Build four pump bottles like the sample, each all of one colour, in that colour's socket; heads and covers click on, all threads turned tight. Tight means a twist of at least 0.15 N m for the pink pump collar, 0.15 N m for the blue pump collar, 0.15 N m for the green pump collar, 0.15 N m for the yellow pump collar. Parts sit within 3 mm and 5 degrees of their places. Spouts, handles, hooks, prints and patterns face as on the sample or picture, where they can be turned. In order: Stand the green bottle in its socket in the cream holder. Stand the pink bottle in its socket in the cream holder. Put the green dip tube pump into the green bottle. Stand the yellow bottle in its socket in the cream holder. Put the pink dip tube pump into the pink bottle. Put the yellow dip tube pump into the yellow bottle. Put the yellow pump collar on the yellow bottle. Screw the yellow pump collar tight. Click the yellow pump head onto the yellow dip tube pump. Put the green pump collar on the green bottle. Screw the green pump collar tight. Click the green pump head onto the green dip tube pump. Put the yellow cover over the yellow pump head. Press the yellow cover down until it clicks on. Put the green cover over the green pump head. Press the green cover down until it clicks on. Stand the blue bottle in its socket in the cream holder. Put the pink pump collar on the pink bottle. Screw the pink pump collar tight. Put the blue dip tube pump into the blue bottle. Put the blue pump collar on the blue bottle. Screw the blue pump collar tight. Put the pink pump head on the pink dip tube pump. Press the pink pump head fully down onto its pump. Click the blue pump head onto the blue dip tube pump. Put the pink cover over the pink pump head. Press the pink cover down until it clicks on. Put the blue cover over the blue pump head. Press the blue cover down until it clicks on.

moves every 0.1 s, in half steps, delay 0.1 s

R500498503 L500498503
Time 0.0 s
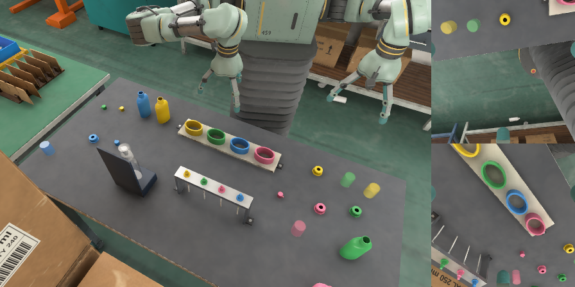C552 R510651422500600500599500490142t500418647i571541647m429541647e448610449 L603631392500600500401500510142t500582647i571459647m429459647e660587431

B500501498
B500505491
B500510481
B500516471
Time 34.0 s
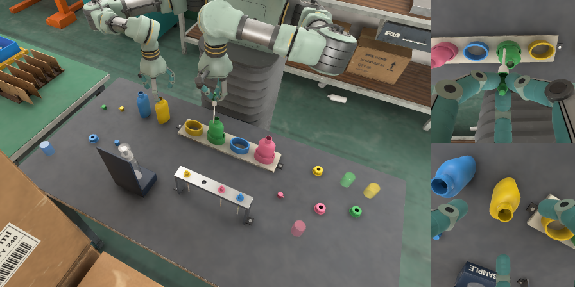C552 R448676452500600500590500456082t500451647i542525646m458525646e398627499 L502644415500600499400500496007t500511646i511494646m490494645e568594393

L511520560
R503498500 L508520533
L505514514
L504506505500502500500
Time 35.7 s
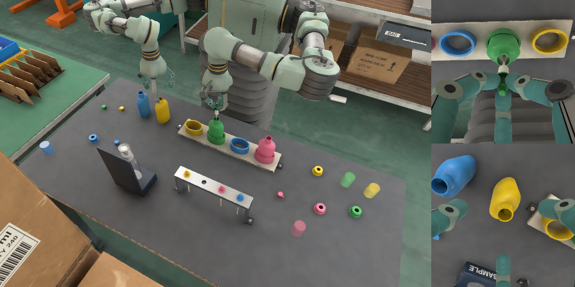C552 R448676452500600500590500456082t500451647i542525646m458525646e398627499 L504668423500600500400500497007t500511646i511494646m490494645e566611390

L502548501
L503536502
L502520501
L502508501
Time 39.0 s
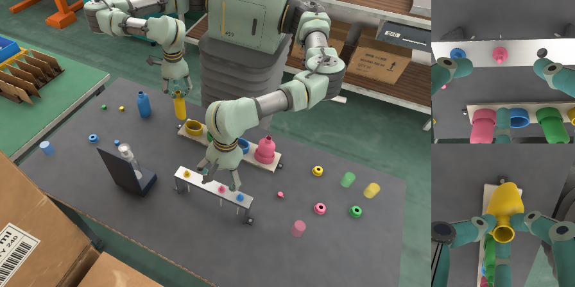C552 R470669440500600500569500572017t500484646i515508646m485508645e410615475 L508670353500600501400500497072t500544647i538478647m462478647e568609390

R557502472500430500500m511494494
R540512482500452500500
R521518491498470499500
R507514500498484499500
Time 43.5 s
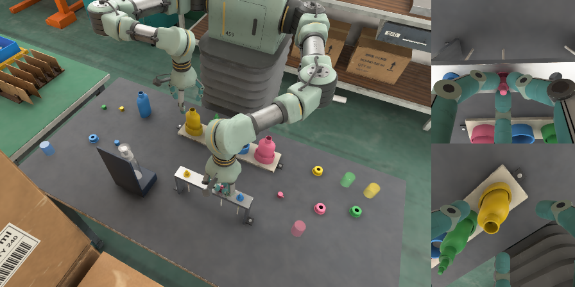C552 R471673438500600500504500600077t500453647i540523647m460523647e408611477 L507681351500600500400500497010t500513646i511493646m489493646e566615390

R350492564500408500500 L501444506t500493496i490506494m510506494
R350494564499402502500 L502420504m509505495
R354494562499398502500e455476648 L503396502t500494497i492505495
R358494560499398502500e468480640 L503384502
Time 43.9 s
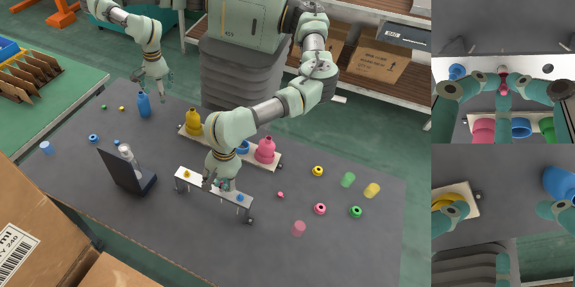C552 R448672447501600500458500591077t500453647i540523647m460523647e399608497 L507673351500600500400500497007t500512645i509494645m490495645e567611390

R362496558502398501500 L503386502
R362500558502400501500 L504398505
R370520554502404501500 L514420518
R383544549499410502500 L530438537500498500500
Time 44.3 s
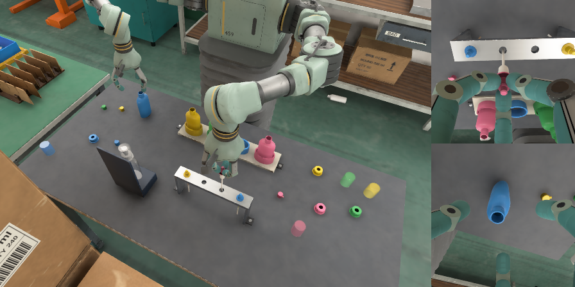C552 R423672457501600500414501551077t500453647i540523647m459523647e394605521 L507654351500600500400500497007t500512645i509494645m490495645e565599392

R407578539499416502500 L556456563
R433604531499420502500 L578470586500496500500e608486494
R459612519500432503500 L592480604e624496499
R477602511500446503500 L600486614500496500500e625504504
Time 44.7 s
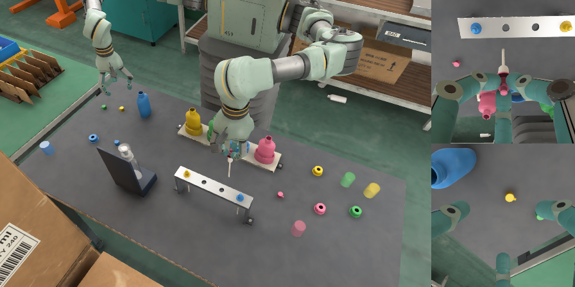C552 R405684465501600500400501503077t500453647i540523647m459523647e393611533 L514646360500600500400500496007t500512645i509494645m490495645e578593392

R491578506499464502500 L602488618502496501500
R498554503500476500500 L601490620503496500500
R500530503 L599492616503496500500
L592494611
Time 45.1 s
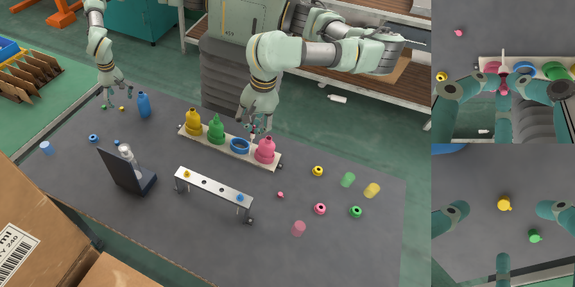C552 R401699466500600500403501476077t500453647i540523647m459523647e393616532 L531644380500600499400500494007t500512645i509494645m490495645e600594394

L579502595501496498500
R503496500499500502500 L565512577
L546520553
L526522532
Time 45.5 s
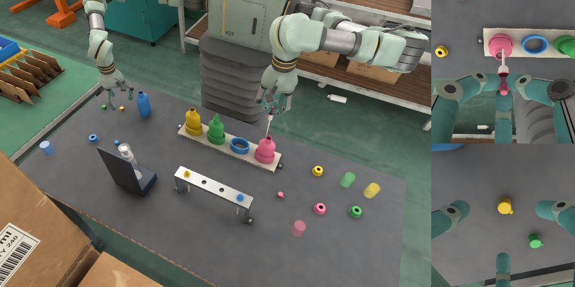C552 R401701466500600500403500474077t500453647i540523647m459523647e393617532 L545644397500600499400500492007t500512645i509494645m490495645e615595398

L512516514i493506496m509504496
hold
L503502502502500501500
hold
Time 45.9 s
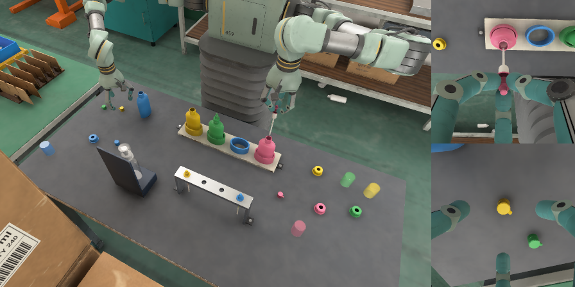C552 R401701466500600500403500474077t500453647i540523647m459523647e393617531 L549647400501600500400501492007t500512645i510495645m490495645e618598399

hold
hold
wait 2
L503498500
hold
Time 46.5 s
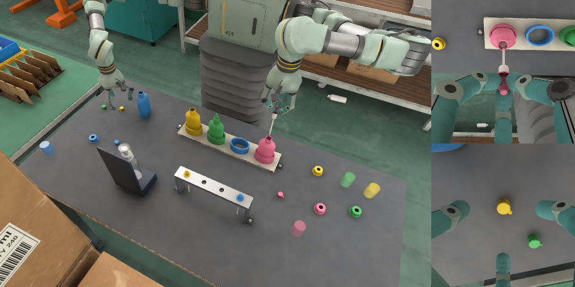C552 R401701466500600500403500474077t500453647i540523647m459523647e393617532 L549647400500600500400500492007t500512645i510495645m490495645e618598399

hold
L502498501
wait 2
L503508502
L503518502
L503536502i491506495
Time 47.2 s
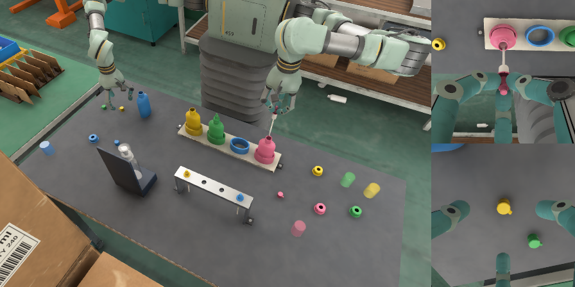C552 R401701466500600500403500474077t500453647i540523647m459523647e393617532 L549648400500600500400500492007t500512645i510495645m490495645e618598399

L503552502
L503574502
L502588501
L500592503
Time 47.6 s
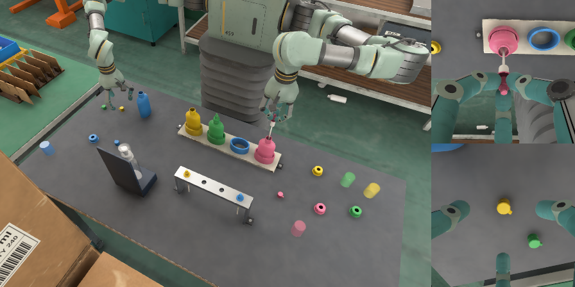C552 R401701466500600500403500474077t500453647i540523647m459523647e393617532 L549658400500600501400500492007t500512645i510495645m490495645e619603398

L500584503
L503572502
L503562502
L503548502
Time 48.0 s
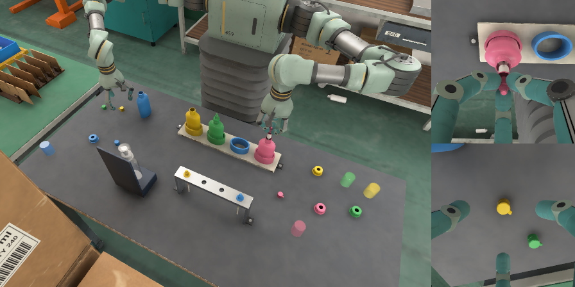C552 R401701466500600500403500474077t500453647i540523647m459523647e393617532 L549674400500600501400500492007t500512645i510495645m490495645e619613397

L502536501
L502520501
hold
hold
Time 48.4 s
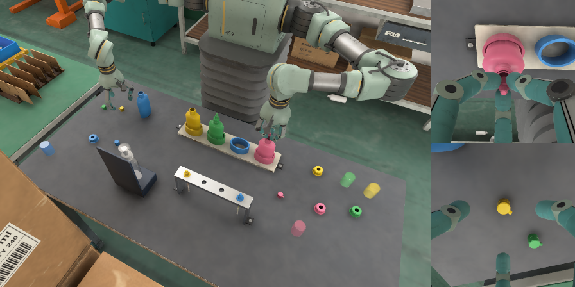C552 R401701466500600500403500474077t500453647i540523647m459523647e393617532 L549679400500600500400500492007t500512645i510495645m490495645e619616396

hold
Lt500497499i496503498m504502498
L502502501t500499500i499500500m501500500
Lt500501500i501499500m499499500
L502500501t500503500i502499500m498499500
L502496501t500504500i504498500m497498500
L502492501t500509500i509495500m492495500
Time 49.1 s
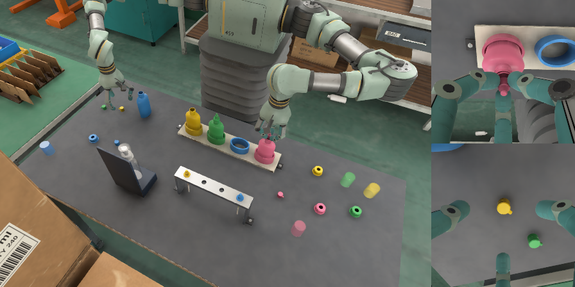C552 R401701466500600500403500474077t500453647i540523647m459523647e393617531 L549679400500600500400500492012t500515646i511493646m488494645e619616396

L502480501t500516501i515491501m485491501
L502470501t500523501i521488501m479488501
L496454499t500520501i519489501m481489501
L483446493t500512500
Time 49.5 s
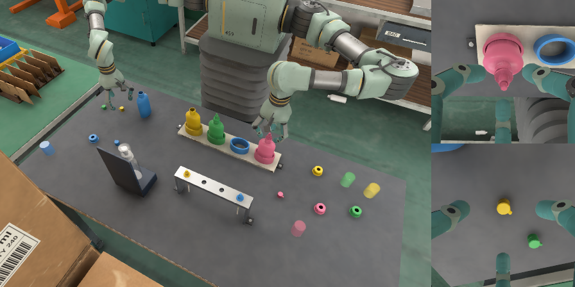C552 R401701466500600500403500474077t500453647i540523647m459523647e393617532 L549676400500600500400500492052t500536647i529483647m471483647e619615396

L453452476
L423464459500502500500
L392480441500504500500
L372492432
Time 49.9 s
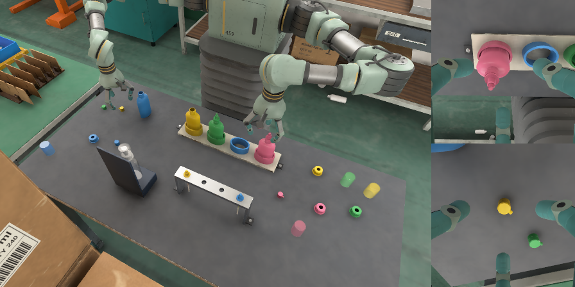C552 R402701466500600500403500474077t500453647i540523647m459523647e393617532 L540669395500600501400500492070t500543647i537478647m463479647e612610394

L362500427498506499500
L361502426497506500500
L361502426497506500500
L364502426499506502500
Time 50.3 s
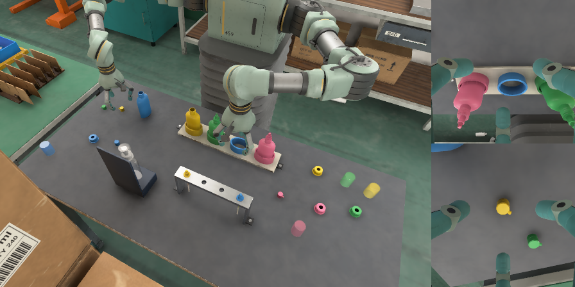C552 R401701466500600500403500474077t500453647i540523647m459523647e393617531 L516669383501600501400501495071t500544647i538478647m463478647e589609389

L369502429
L376502432499504502500
L393502440
L414502452496504502500
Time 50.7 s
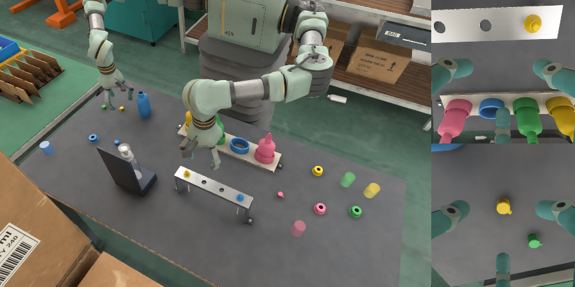C552 R401701466500600500403500474077t500453647i540523647m459523647e393617532 L492669370501600501400501498071t500544647i538478647m463478647e562608391

L440500467
L464498479
L484498488499500502500
hold
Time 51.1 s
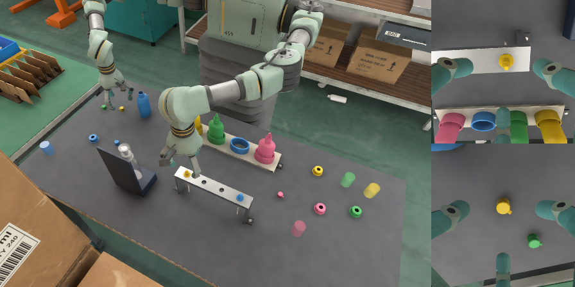C552 R401701466500600500403500474077t500453647i540523647m459523647e393617532 L481670364500600500400500499071t500544647i538478647m463478647e544609397

hold
hold
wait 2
L505496504
L506496505
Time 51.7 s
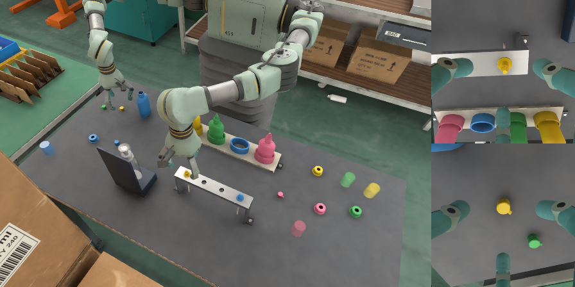C552 R401701466500600500403500474077t500453647i540523647m459523647e393617532 L481670364500600500400500499071t500544647i538478647m463478647e544610397

hold
hold
hold
L503510502t500495500i496502500m504502500
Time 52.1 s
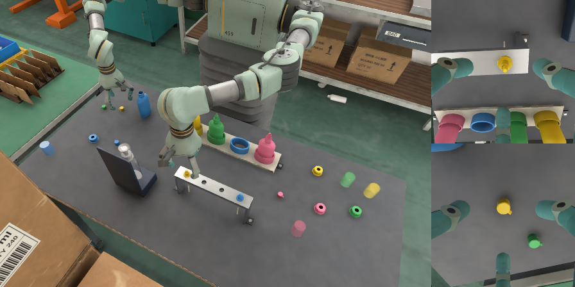C552 R401701466500600500403500474077t500453647i540523647m459523647e393617532 L481670364500600500400500499071t500544647i538478647m463478647e544609397

L502526504t500488500i490506500m510506500
L502542504t500488500i490506500m511506500
L504548505t500487500i489506500m511506500
L504544505t500487500i489506500m511506500
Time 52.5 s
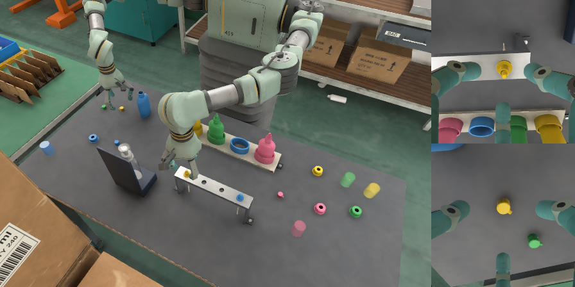C552 R401701466500600500403500474077t500453647i540523647m459523647e393617532 L481675364500600500400500499049t500532647i529483647m472484647e544612397

L504534505t500487500i489506500m511506500
L502518504t500487500i489506500m511507500
L503508502t500494500i490506500m510506500
L503502502t500495499i495503499m505503499
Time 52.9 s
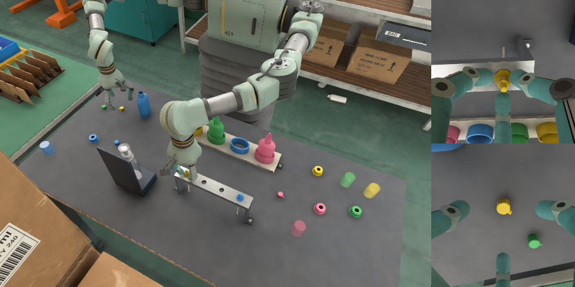C552 R401701466500600500403500474077t500453647i540523647m459523647e393617532 L481681365500600500400500499019t500515647i516490647m485491647e544616396

Lt500497499m503502499
Lt500493498i495503497m506503497
L504494501t500499499i497502499m503501499
L504484501t500497498i494504497m506503497
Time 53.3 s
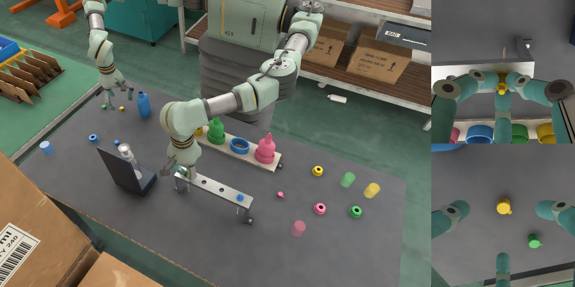C552 R401701466500600500403500474077t500453647i540523647m459523647e393617532 L480681365500600500400500499009t500512646i512493646m490494646e544616396

L505468504t500493496i490506495m509506495
L505442504
L503414502m509505495
L503388502
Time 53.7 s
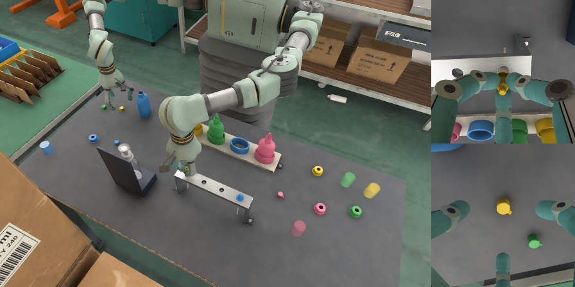C552 R401701466500600500403500474077t500453647i540523647m459523647e393617532 L481675365500600500400500499007t500512646i511494646m490495646e544613397

L502374504
L504380505
L503398512
L506424536
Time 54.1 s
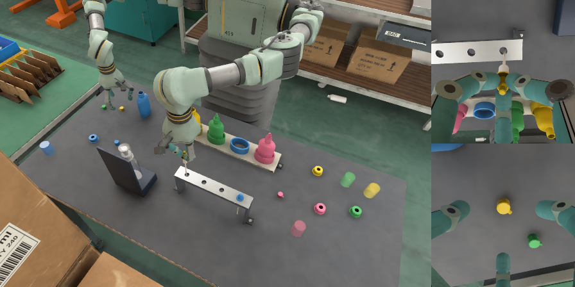C552 R401701466500600500403500474077t500453647i540523647m459523647e393617532 L480655365500600500400500499007t500512646i511494646m490495646e543601399

L506444566
L506464604e540478489
L505476632e538488488
L507484651
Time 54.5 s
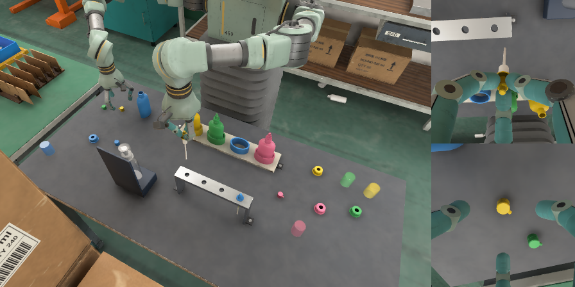C552 R401701466500600500403500474077t500453647i540523647m459523647e393617532 L481646377500600500400500499007t500512646i511494646m490495646e547593399

L506486658500502500500
L505488660
L504490658
L504494654
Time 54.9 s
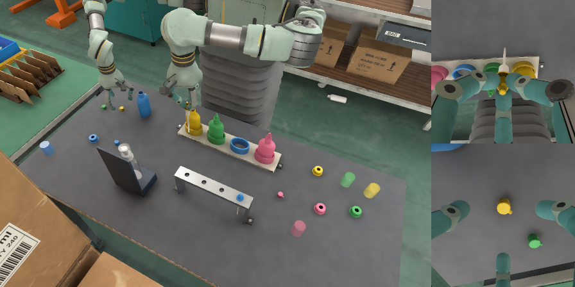C552 R401701466500600500403500474077t500453647i540523647m459523647e393617532 L481644404500600499400500500007t500512646i511494646m490495646e552592398

L505498642i491506495
L506506621e460518511
L505512595503502500500
L504518562
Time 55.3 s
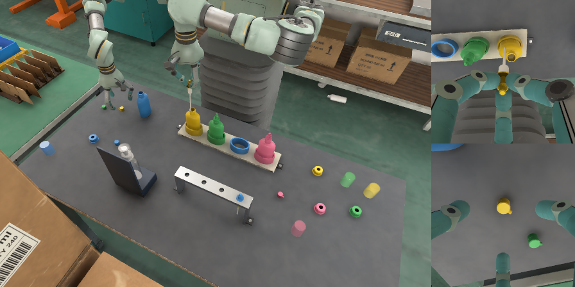C552 R401701466500600500403500474077t500453647i540523647m459523647e393617532 L482644427500600499400500500007t500512646i511494646m490495646e547592400

L504520535
L504514515
hold
L503500502
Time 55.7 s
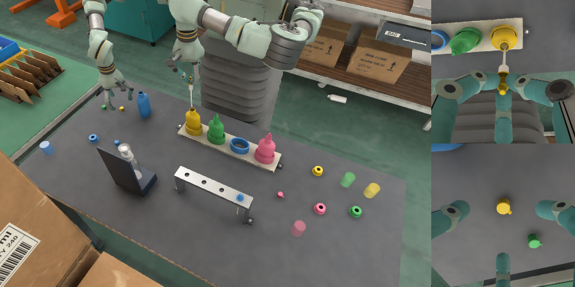C552 R401701466500600500403500474077t500453647i540523647m459523647e393617531 L482647433500600500400500501007t500512646i511494646m490495646e543595400

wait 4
L503498500
Li492507495
hold
hold
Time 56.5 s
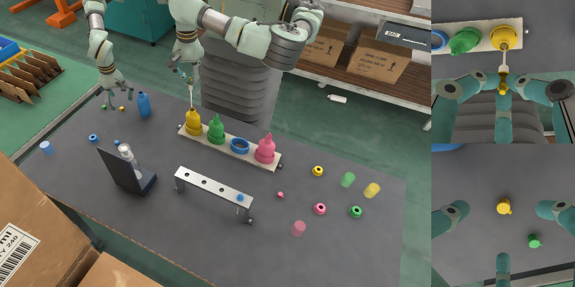C552 R401701466500600500403500474077t500453647i540523647m459523647e393617531 L482647433500600500400500501007t500512646i511494646m490495646e543596400

L504508501
L506518502
L506536502
L504552501
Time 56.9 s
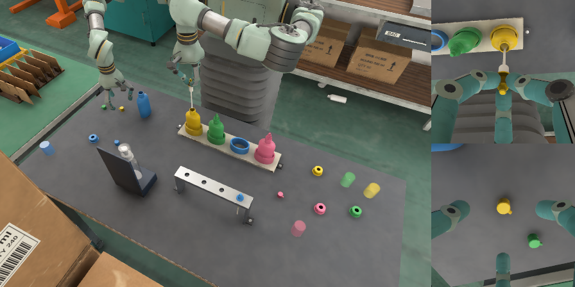C552 R401701466500600500403500474077t500453647i540523647m459523647e393617531 L482650433500600500400500501007t500512646i511495646m490495646e543597400

L503574502
L502588504
L503590507
L501584506
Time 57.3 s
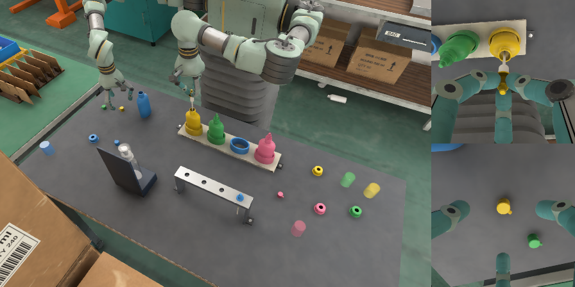C552 R401701466500600500403500474077t500453647i540523647m459523647e393617531 L482663434501600500400501501007t500512646i511495646m490495646e543605398

L502572504
L503562502
L503548502
L503536502
